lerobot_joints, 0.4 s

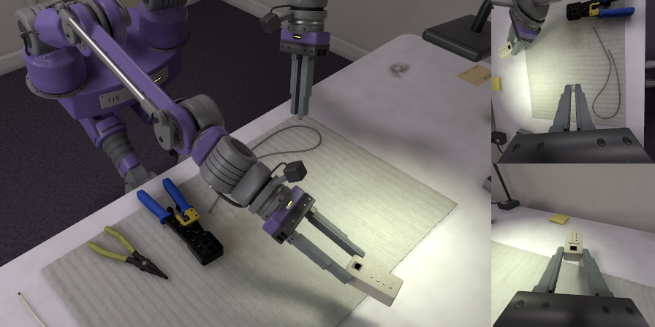R joints 3 57 89 51 21 125, 864 -160 85, 89 23 -40, 24 -97 -1, 37. L joints -12 32 73 12 62 97, 622 -14 173, 25 -28 -93, -97 -2 -25, 7. Torso joints 160. Camera 1064 -558 679, -54 50 -68, 68 73 0
{"right_j1.pos": 3.1, "right_j2.pos": 57.5, "right_j3.pos": 89.1, "right_j4.pos": 51.3, "right_j5.pos": 20.9, "right_j6.pos": 124.9, "right_grip.pos": 46, "left_j1.pos": -12.2, "left_j2.pos": 32.4, "left_j3.pos": 73.5, "left_j4.pos": 11.9, "left_j5.pos": 61.8, "left_j6.pos": 96.8, "left_grip.pos": 9, "t1.pos": 160.3}

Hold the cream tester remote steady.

{"right_j1.pos": 3.2, "right_j2.pos": 57.3, "right_j3.pos": 88.6, "right_j4.pos": 52.6, "right_j5.pos": 20.8, "right_j6.pos": 123.9, "right_grip.pos": 0, "left_j1.pos": -12.2, "left_j2.pos": 32.4, "left_j3.pos": 73.5, "left_j4.pos": 11.9, "left_j5.pos": 61.8, "left_j6.pos": 96.8, "left_grip.pos": 10, "t1.pos": 160.2}
